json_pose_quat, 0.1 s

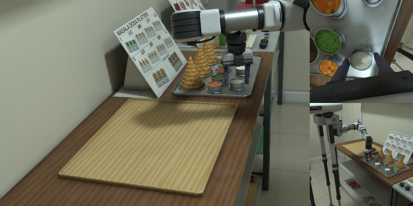R 496 -217 33, 1 -1 -100, -93 -38 0, 66. Base. Camera 267 1252 631, 33 -85 -41, -94 -32 -10
{"arm": {"position": [0.496, -0.217, 0.033], "rotation": [0.002, 0.830, -0.557, 0.005], "gripper": 0.066}, "base": [0.000, 0.000, 0.000]}

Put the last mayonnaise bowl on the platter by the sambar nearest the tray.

{"arm": {"position": [0.496, -0.217, 0.044]}}
